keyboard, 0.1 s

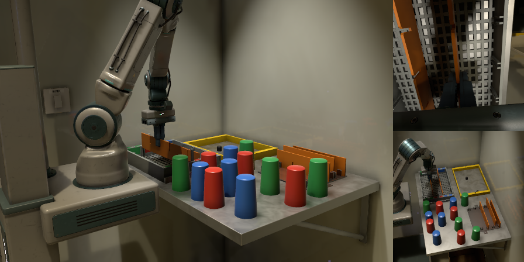R -140 323 1323, 0 100 0, -83 0 -56, 4. Base. Camera 413, -1 21 98, 100 3 0

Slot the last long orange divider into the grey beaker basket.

> f3 x3
